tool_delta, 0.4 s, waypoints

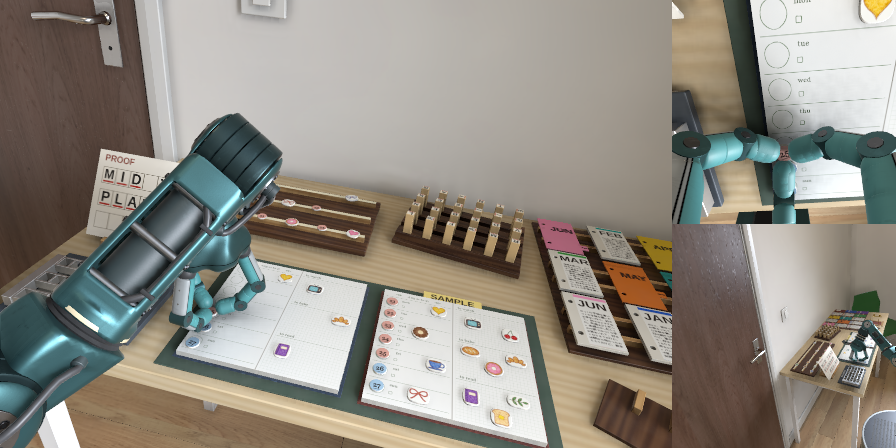R -121 397 426, 0 100 0, 68 0 -73, 10, tips 0 -13 136, 12 7 136, -12 7 136. Base. Camera 410, 4 51 86, 100 -8 0

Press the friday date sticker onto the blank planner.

R500500506500500498501t500499500i501500500m499500500 B500500500
